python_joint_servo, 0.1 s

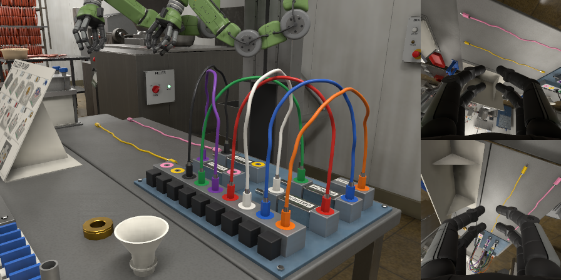R joints 22 1 78 46 147 144 -79, 577 -297 301, 33 28 -90, -92 -14 -38, 18, tips 18 -17 146, 18 17 146, -18 17 146, -18 -17 147. L joints -60 -6 62 81 95 149 84, 395 -157 296, 49 -11 -86, -11 97 -19, 18, tips 18 17 147, 18 -17 146, -18 -17 147, -18 17 147. Torso joints 810. Base. Camera 1248 896 355, -70 -65 -29, -68 73 0
right.servo_j([0.390, 0.021, 1.362, 0.805, 2.567, 2.522, -1.383])
right.gripper.move(0.018)
right.move_thumb(0.018, -0.017, 0.146)
right.move_index(0.018, 0.017, 0.146)
right.move_middle(-0.018, 0.017, 0.146)
right.move_ring(-0.018, -0.017, 0.147)
left.servo_j([-1.045, -0.109, 1.086, 1.414, 1.656, 2.607, 1.466])
left.gripper.move(0.018)
left.move_thumb(0.018, 0.017, 0.147)
left.move_index(0.018, -0.017, 0.146)
left.move_middle(-0.018, -0.017, 0.147)
left.move_ring(-0.018, 0.017, 0.147)
torso.move(0.810)
base.move(0.000, 0.000, 0.000)

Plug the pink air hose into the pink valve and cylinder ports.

right.servo_j([0.368, -0.016, 1.385, 0.824, 2.518, 2.513, -1.371])
right.gripper.move(0.019)
right.move_ring(-0.018, -0.018, 0.147)
left.servo_j([-1.012, -0.142, 1.118, 1.408, 1.679, 2.625, 1.392])
left.move_ring(-0.018, 0.018, 0.147)
